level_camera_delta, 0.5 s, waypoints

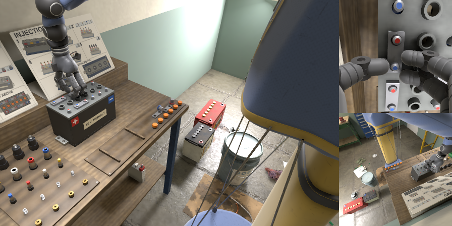R -362 578 841, 8 100 -3, 85 -8 -53, 15, tips 0 -20 159, 15 17 160, -15 17 160. Base. Camera 1565, 5 61 79, 100 -9 0

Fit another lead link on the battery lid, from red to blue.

R500501500500500500504t500498500i500503500m500503500
